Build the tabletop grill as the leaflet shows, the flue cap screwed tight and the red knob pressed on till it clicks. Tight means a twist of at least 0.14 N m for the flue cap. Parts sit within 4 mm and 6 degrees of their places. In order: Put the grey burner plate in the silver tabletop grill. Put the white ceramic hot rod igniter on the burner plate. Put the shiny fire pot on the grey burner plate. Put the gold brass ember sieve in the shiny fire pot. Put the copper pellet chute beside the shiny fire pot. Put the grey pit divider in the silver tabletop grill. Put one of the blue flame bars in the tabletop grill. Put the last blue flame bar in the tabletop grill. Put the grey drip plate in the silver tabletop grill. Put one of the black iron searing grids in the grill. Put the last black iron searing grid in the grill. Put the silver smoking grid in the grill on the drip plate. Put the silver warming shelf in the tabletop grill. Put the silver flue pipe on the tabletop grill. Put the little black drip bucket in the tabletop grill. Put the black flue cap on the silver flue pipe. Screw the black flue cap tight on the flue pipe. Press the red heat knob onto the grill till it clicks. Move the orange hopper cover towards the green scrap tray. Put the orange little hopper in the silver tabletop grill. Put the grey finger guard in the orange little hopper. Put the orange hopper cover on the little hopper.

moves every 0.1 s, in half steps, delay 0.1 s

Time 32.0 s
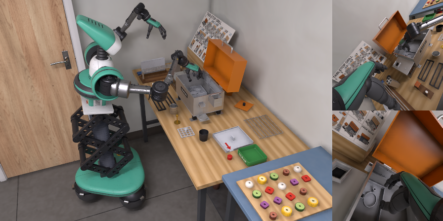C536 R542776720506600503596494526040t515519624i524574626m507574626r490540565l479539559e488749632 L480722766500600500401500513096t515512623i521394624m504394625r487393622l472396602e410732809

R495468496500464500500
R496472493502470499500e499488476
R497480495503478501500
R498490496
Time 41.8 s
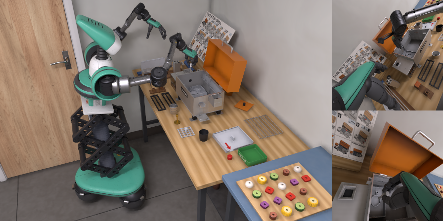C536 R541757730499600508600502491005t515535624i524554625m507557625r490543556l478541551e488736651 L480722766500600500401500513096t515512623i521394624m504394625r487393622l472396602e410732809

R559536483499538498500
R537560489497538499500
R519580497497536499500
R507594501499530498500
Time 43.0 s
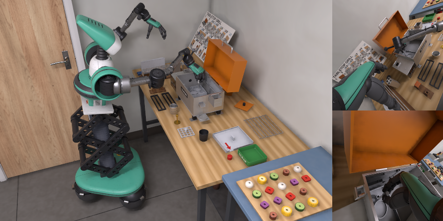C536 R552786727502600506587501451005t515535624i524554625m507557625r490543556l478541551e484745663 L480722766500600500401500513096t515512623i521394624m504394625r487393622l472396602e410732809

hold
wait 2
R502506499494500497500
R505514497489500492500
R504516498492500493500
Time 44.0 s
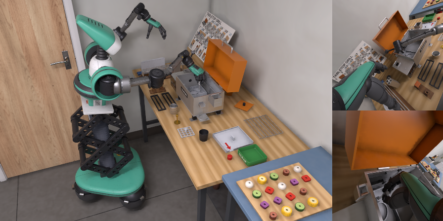C536 R553790726507600501587494451005t515535624i524554625m506556625r490543556l478541551e483746665 L480722766500600500401500513096t515512623i521394624m504394625r487393622l472396602e410732809

hold
hold
hold
hold
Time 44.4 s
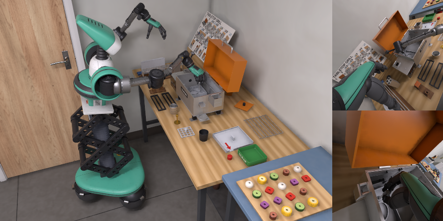C536 R553791726507600500587494451005t514535624i524555625m506555625r490543556l478541551e482746665 L480722766500600500401500513096t515512623i521394624m504394625r487393622l472396602e410732809

R498500501
R499498503
R499500503
R501504502t500507498m500496498
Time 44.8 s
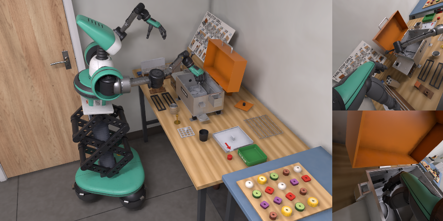C536 R553791727506600500587494451005t514535624i524555625m506555625r490543556l478541551e482746665 L480722766500600500401500513096t515512623i521394624m504394625r487393622l472396602e410732809

R500510500
R499512498
R499508498
R500504500
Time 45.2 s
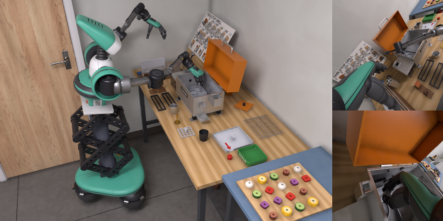C536 R553793727506600500587495451006t514535624i524555625m506555625r490543556l478541551e482747666 L480722766500600500401500513096t515512623i521394624m504394625r487393622l472396602e410732809

hold
hold
hold
R500504500
R499510498
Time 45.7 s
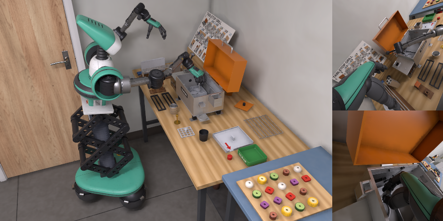C536 R553793727506600500587495451006t514535624i524555625m506555625r490543556l478541551e482747666 L480722766500600500401500513096t515512623i521394624m504394625r487393622l472396602e410732809

R497514499
R497514499
hold
hold
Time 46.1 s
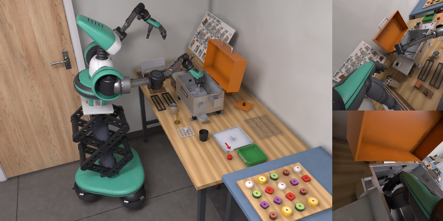C536 R553796727506600500587494451006t514535624i524555625m506555625r490543556l478541551e482749665 L480722766500600500401500513096t515512623i521394624m504394625r487393622l472396602e410732809

hold
Rt500504499i499498499m500498499
Rt500501500i500499500m500499500
Rt500499500i500501500m500501500
Rt500498500i500502500m500502500
Rt500498500i500503500m500503500
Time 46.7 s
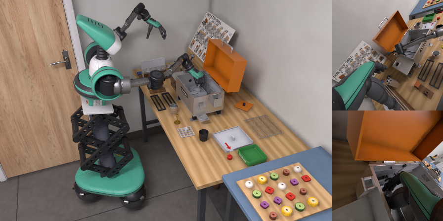C536 R553796727506600500587495451008t514533624i525556626m506556625r490543556l478541551e482749665 L480722766500600500401500513096t515512623i521394624m504394625r487393622l472396602e410732809

Rt500497500i500503500m500503500
R500500500t500495500i500507500m500507500r500500503l500499502
Rt501497500r500499504l500498505
Rt501499500r500498507
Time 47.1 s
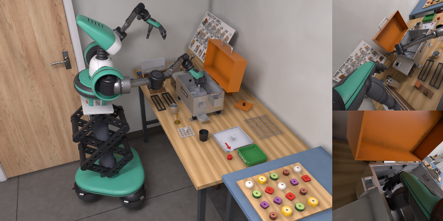C536 R553796727506600500587495451017t514529624i524562625m506562625r490542557l478541552e482749665 L480722766500600500401500513096t515512623i521394624m504394625r487393622l472396602e410732809

Ri499501500
R500488500r500501503l501500502
R500468500r500500502
R500440500r500500502l501500502
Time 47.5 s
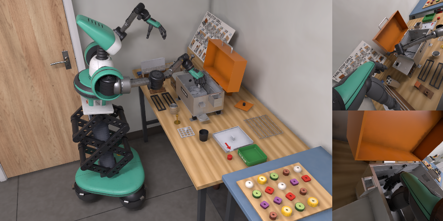C536 R553796727506600500587495451020t515529624i524564625m506564625r490541563l478539556e482749665 L480722766500600500401500513096t515512623i521394624m504394625r487393622l472396602e410732809

R497416499l500500502
R497402499r500500502
R497396499r500499501l500500501e498442505
R498418501e496448505
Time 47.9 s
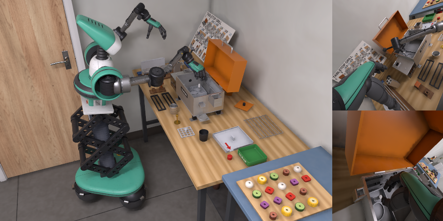C536 R553780726507600500587494451020t515529624i523564625m506564625r490541565l478539559e483742665 L480722766500600500401500513096t515512623i521394624m504394625r487393622l472396602e410732809

R498458501
R500492500
hold
hold
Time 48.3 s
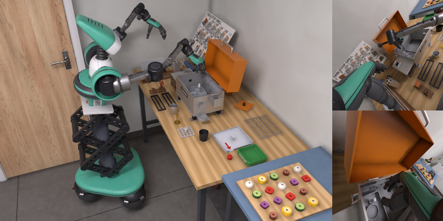C536 R553770726506600500587494451020t515529624i523564625m506564625r490540566l478539559e482735666 L480722766500600500401500513096t515512623i521394624m504394625r487393622l472396602e410732809

hold
R489498492500492500500t500497500i500503500m500503500
R479498482500484500500t500492500i500509500m500509500
R468500465500474500500t500486500i500514500m500514500
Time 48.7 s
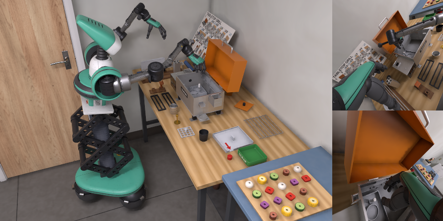C536 R552769726506600500588494453021t515529624i523564625m506565625r490540566l478539559e483736665 L480722766500600500401500513096t515512623i521394624m504394625r487393622l472396602e410732809

R460500458501466502500t500483500i500517500m500516500
R452500453499464503500t500483500i500516500m500516500
R451498454499462503500
R452500455499462503500e503512408
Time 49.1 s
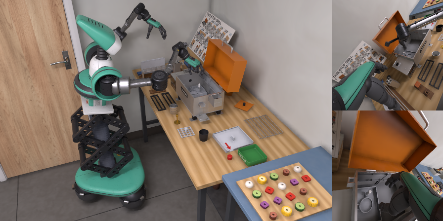C536 R544770718506600501596494473057t515511625i523583626m506583625r490540566l478539559e489740645 L480722766500600500401500513096t515512623i521394624m504394625r487393622l472396602e410732809

R452498455499462503500e498506411
R452498455499462503500e492506416
R453500454499462503500e487508419
R453498454499462503500
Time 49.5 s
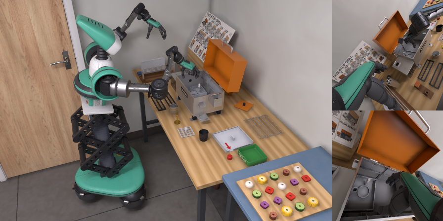C536 R534770709505600502600495500068t515505624i523588625m506588625r490540566l478539559e488743626 L480722766500600500401500513096t515512623i521394624m504394625r487393622l472396602e410732809

R452500455497462504500
R452500455498462501500
R454500456499462503500
R454500456499464503500
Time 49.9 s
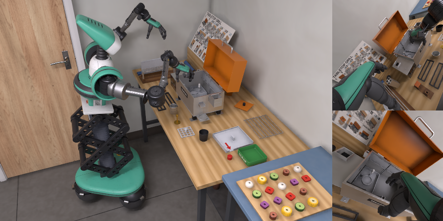C536 R523770699504600502595496530068t515505624i523588625m506588625r490540566l478539559e482745606 L480722766500600500401500513096t515512623i521394624m504394625r487393622l472396602e409732809

R455502458499464503500
R456506460499462503500
R460510462499462503500
R467516468498462501500
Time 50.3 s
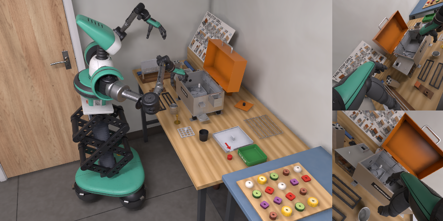C536 R514771690502600502584497554068t515505624i523588625m506588625r490540566l478539559e474745592 L480722766500600500401500513096t515512623i521394624m504394625r487393622l472396602e409732809

R472522472498462501500
R477532478499464503500
R483540484499464503500
R491552491498462501500
